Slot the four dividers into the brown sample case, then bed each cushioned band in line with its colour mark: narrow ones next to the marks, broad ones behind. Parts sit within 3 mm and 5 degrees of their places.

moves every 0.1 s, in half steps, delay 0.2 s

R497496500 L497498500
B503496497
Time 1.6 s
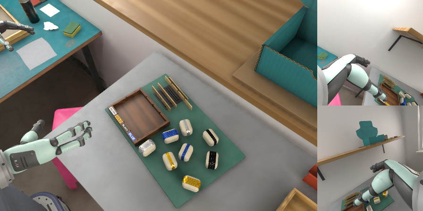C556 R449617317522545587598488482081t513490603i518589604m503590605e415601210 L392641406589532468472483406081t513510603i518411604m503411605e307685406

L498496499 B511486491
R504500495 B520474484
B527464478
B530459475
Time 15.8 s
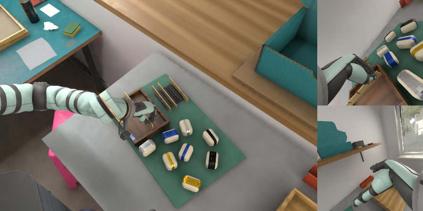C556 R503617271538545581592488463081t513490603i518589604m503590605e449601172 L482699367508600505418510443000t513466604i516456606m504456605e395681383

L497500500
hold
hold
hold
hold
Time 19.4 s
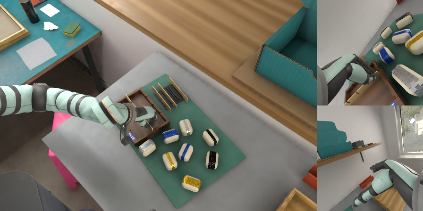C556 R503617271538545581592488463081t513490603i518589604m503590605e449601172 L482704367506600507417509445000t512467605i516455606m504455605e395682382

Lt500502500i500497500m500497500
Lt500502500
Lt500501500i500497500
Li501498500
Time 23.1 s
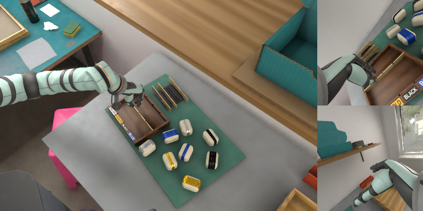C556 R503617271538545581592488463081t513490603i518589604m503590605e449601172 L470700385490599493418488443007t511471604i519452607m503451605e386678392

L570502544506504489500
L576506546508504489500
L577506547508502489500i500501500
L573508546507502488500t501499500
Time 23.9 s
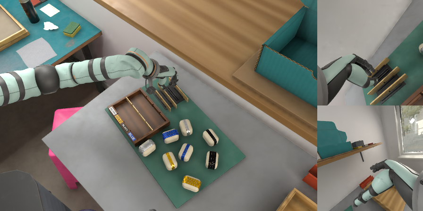C556 R503617271538545581592488463081t513490603i518589604m503590605e449601172 L500700403504600502416504447013t513474604i518448606m503448605e404668389

L514510511504500495500
L504504505
hold
hold
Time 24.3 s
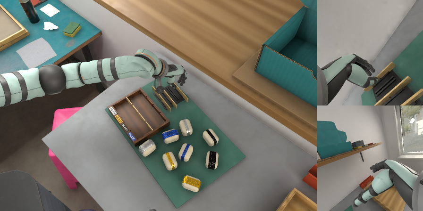C556 R503617271538545581592488463081t513490603i518589604m503590605e449601172 L507703407508600505416509447013t513473604i518448606m503448605e409665387

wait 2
L498500499
hold
L498502499
L498506499
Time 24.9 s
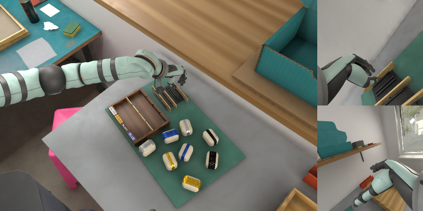C556 R503617271538545581592488463081t513490603i518589604m503590605e449601172 L507703407508600505416510447013t513473604i518448606m503448605e409665387

L498508499
L498510499
L497510500
L497508500
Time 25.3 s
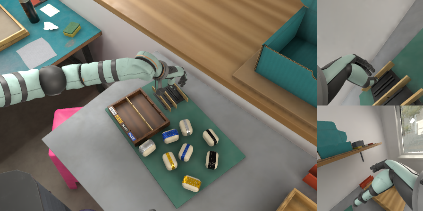C556 R503617271538545581592488463081t513490603i518589604m503590605e449601172 L507705407508600505416510447013t513473604i518448606m503448605e409666386

L498506499
hold
L497498500
Lt500499500i499504499m500502500
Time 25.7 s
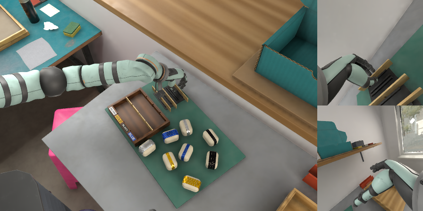C556 R503617271538545581592488463081t513490603i518589604m503590605e449601172 L507707407508600505416510447013t513473604i518448606m503448605e409666385

Lt500497500i499506499m500505500
Li500505500
Lt500497500i500504500m500505500
Lt500497500i500504500m500505500
Lt500497500i500505500m500505500
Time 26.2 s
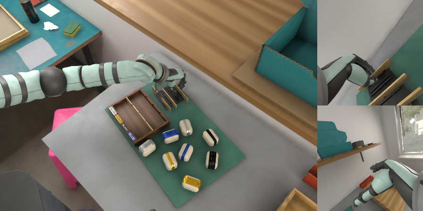C556 R503617271538545581592488463081t513490603i518589604m503590605e449601172 L507708407508600505416510447007t513471604i518452605m503452605e409666385

Lt500497500i500504500m500504500
Lt499500500i500501500m500501500
Lt500495498i499503498m500502498
Lt501489496i499506497m501504498
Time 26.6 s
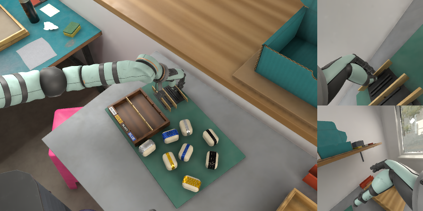C556 R503617271538545581592488463081t513490603i518589604m503590605e449601172 L507708407508600505416510447001t513469604i518456606m503456606e410666385

Lt502486495i499508496m501505497
hold
Li500508496m500505497
hold
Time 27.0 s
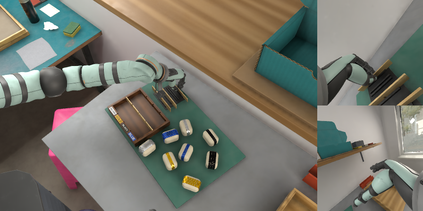C556 R503617271538545581592488463081t513490603i518589604m503590605e449601172 L507708407508600505416510447000t513468604i517457605m504457605e409666385

hold
Li499508497
hold
L497492500
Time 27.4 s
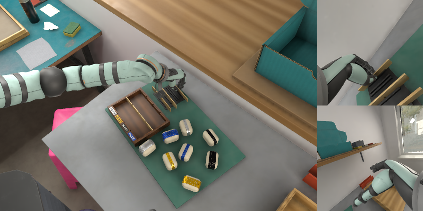C556 R503617271538545581592488463081t513490603i518589604m503590605e449601172 L507708407508600505416510447000t513468604i518457604m503457605e409666385

L497486500
L497472500
L497458498499502502500
L495450496499504502500
